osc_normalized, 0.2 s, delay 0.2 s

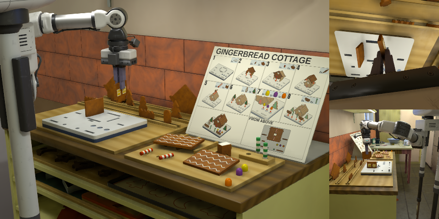R 667 -20 989, 1 1 -100, 15 -99 0, 6. Base. Camera -681 -1102 1360, 80 54 -26, 55 -83 -2

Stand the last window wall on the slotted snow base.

[-0.072, -0.007, -0.101, -0.011, 0.001, -0.105, 1.00, 0.000, 0.000, 0.000]
